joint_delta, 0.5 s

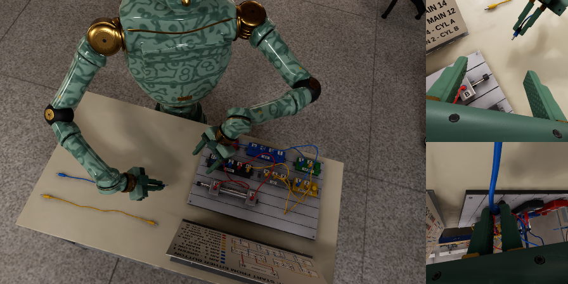R joints 39 45 -49 89 120 -72 127, 459 -159 905, 3 76 -65, -100 1 -4, 10. L joints 80 32 -77 112 95 -76 31, 457 1 1073, 21 -54 -82, -93 -36 0, 71. Torso joints 388. Base. Camera 830 -143 2083, -39 17 -90, 23 97 9

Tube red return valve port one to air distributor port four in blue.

R743463411631553197496490 L495464475547442492599500 B500500500
